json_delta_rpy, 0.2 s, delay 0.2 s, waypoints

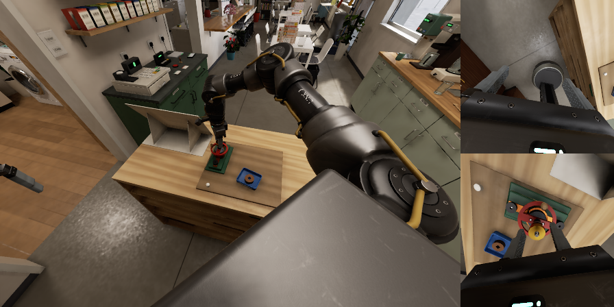R 608 -313 153, 0 0 -100, 96 -26 0, 50. L 549 315 360, 0 0 -100, 0 -100 0, 110. Head -35 49. Camera 114 -44 713, 54 -37 -76, -57 -82 0

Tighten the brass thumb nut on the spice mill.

{"right": {"position": {"x": -0.2, "y": 0.6, "z": -0.8}, "rotation": {"roll": 0.0, "pitch": -0.1, "yaw": 40.1}}, "left": {"position": {"x": -0.5, "y": 0.4, "z": -0.1}, "rotation": {"roll": 0.0, "pitch": 0.0, "yaw": 0.6}}}
